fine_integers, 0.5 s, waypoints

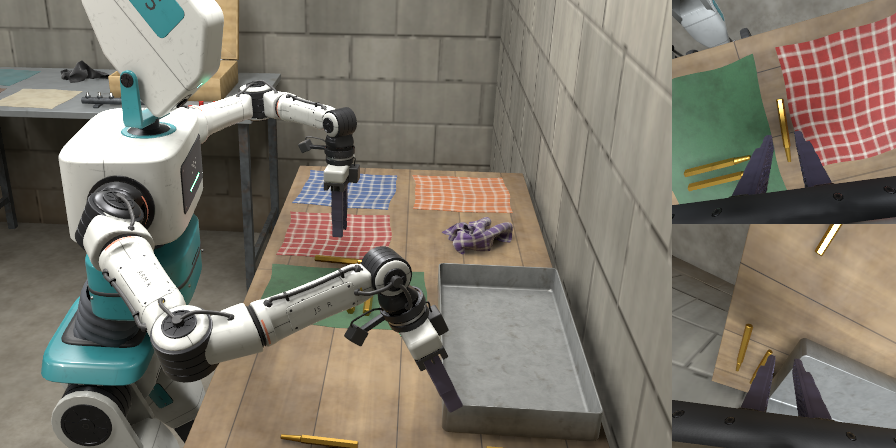R 604 -381 101, 42 8 -90, -22 98 -1, 28. L 426 283 92, 0 0 -100, 20 98 0, 34. Base. Camera 432 -1441 876, -1 91 -41, 100 1 0
60377,-38145,10131,-3000,26867,537,2809,42644,28319,9228,3236,31243,16,3393,0,0,0

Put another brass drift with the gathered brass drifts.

65983,-45553,7035,167,26224,-79,2808,42634,28296,9239,3237,31249,18,3393,-9,-1,1
